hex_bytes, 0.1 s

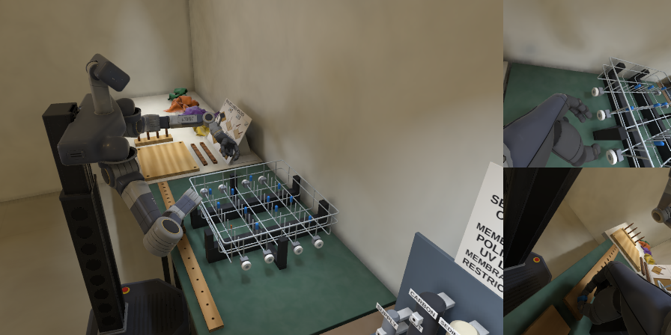R -309 956 1244, 2 99 13, -66 -9 75, 2, tips 15 34 124, 16 57 126, 7 43 74, -10 40 66, -21 39 60. L -107 815 1619, 4 47 -88, -86 -43 -27, 46, tips 14 -16 124, 23 -77 125, 6 -78 125, -10 -40 66, -22 -39 59. Base. Camera 986, 0 48 88, 100 0 0

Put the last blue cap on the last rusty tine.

800800800800800800FFF80D8357E980E7C77EB8027FE7EB8008007F27FE8007F280080080080080080084F800800800800800800800800800800800800800800800800800800
